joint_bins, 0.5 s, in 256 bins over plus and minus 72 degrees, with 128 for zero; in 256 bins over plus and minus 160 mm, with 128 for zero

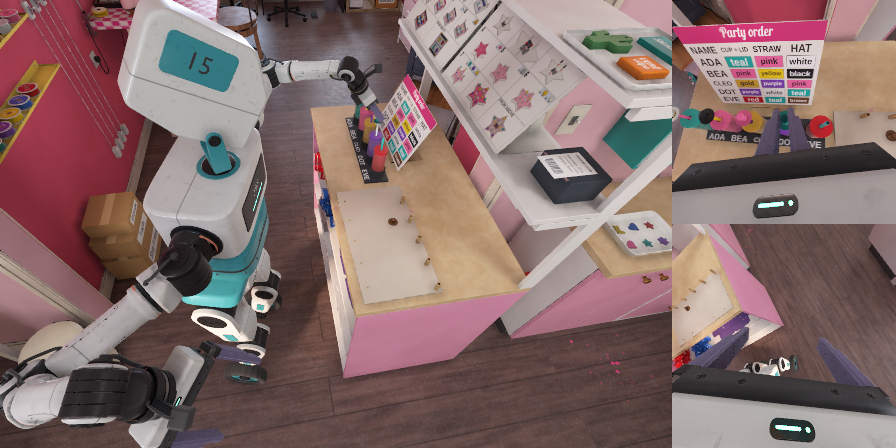R joints 96 127 -50 120 -56 104 -150, 211 -466 1191, 42 19 -89, -33 -88 -34, 128. L joints 73 92 -59 105 -108 77 39, 481 566 1096, 51 25 -82, 43 -90 0, 14. Torso joints 404. Base. Camera 378 -573 1878, -2 61 -80, 100 9 4

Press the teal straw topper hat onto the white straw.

128 128 128 128 128 128 128 255 125 129 125 127 127 122 128 22 128 128 128 128
